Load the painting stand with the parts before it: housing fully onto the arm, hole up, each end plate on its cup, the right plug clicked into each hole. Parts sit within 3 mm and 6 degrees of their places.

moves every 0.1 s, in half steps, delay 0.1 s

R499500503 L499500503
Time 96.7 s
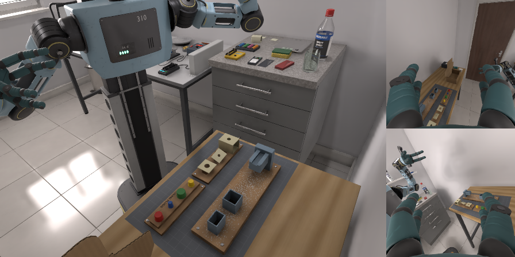C536 R409552379599507513510536407112t519434631i519566631m481566631r481434631e342595431 L502506431468509406405497532112t519566631i519434631m481434631r481566631e555559517

B502498505
B507492519
B514484537
B521477553
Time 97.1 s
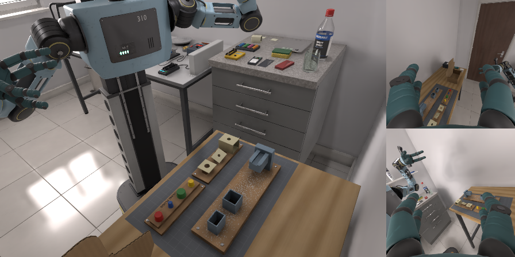C536 R412552377598507516513536408112t519434631i519566631m481566631r481434631e342595428 L503506432471509405404497528112t519566631i519434631m481434631r481566631e554559518

B525473563
B527472566
B525474562
B520478551
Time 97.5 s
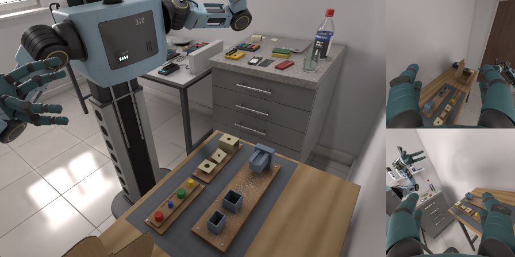C536 R428553359594507533529537412112t519434631i519566631m481566631r481434631e351595400 L508506430489510401401497511112t519566631i519434631m481434631r481566631e544559524

B513485536
B506493517
hold
hold
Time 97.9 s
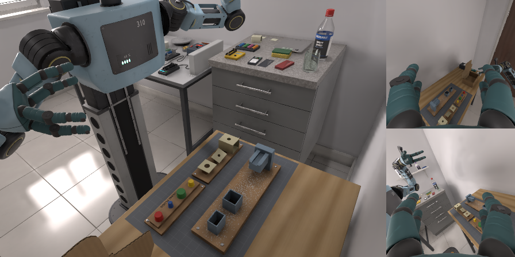C536 R438553352591507542537537414112t519434631i519566631m481566631r481434631e358595383 L511506430498510400400496502112t519566631i519434631m481434631r481566631e537559528

R499498503
hold
hold
hold
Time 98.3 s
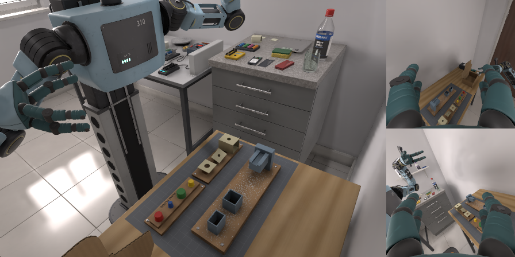C536 R438552353591507541536536414112t519434631i519566631m481566631r481434631e358595383 L511506430497509400400496502112t519566631i519434631m481434631r481566631e537559528

hold
L498498504
hold
hold
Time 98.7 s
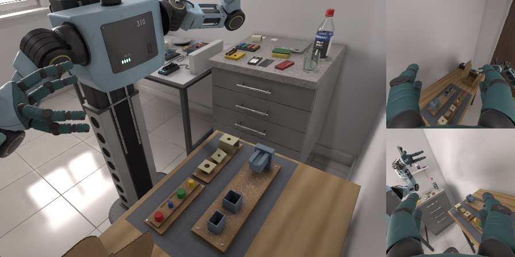C536 R438552353591507541536536414112t519434631i519566631m481566631r481434631e358595383 L511506430497509400400496502112t519566631i519434631m481434631r481566631e537559528

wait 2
R504502502503498501500
R512508507507496503500e511508495
R525514510513494506500e524516489
R539520516521490510500e537524483
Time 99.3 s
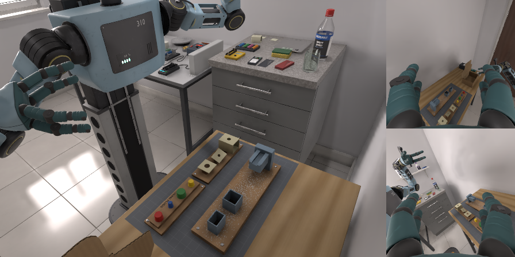C536 R438553353590507542537538415112t519434631i519566631m481566631r481434631e359595383 L511506430497509400400496502112t519566631i519434631m481434631r481566631e537559528

R555526522526486514500e548530479
R570530531530482521500e561532473
R585532543532478524500e574534467
R596530557532474532500e588532460
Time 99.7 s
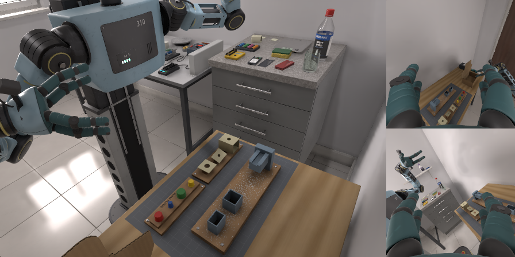C536 R446557356587507549539551424112t519434631i519566631m481566631r481434631e366599380 L511506430497509400400496502112t519566631i519434631m481434631r481566631e537559528

R609526573531470537500e601530454
R616520592526466545500e615522450
R621516610519466552500e626512445
R617512627512468559500e635500444
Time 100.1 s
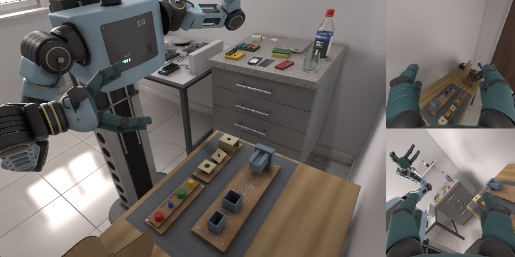C536 R463562367576512564539571441112t519434631i519566631m481566631r481434631e381604373 L511506430497509400400496502112t519566631i519434631m481434631r481566631e537559528

R610512641499470565500e640486444
R599512650487476568500e644468443
R585518655472484568500e643452446
R569528651458496565500
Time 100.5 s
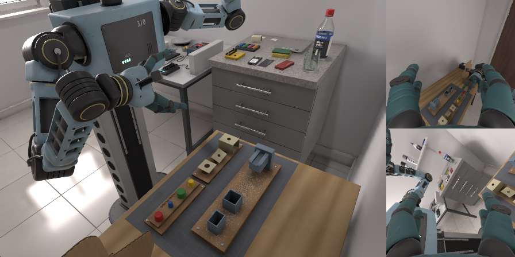C536 R481564388555533577522583449112t519434631i519566631m481566631r481434631e403603364 L511506430498509400400496502112t519566631i519434631m481434631r481566631e537559528

R552538640448506560500
R538550623439518553500e624410460
R529560598433528543500e614400467
R521568570428536532500e600390471
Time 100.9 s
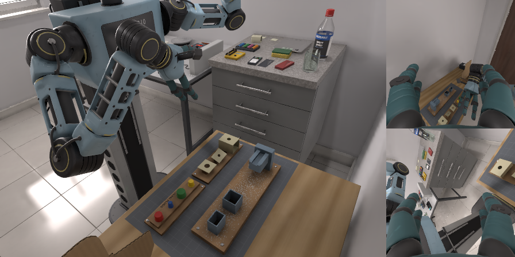C536 R491571411536567565494571430112t519434631i519566631m481566631r481434631e425592357 L512506430497509400400496502112t519566631i519434631m481434631r481566631e537559528

R516570540426544519500e587390480
R513568513427548509500e574388486
R512562490431548497500e561390492
R512552471436546489500e548396493
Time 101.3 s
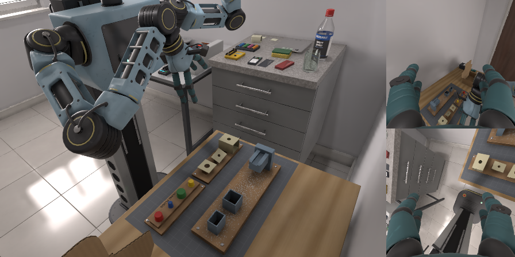C536 R495583420534591524468535412112t519434631i519566631m481566631r481434631e440575353 L512506431497509400400496502112t519566631i519434631m481434631r481566631e537559528

R512542459441542483500e538406497
R511532450448538479500e529414500
R511522450457532478500e522428505
R509514454465526479500e516444506
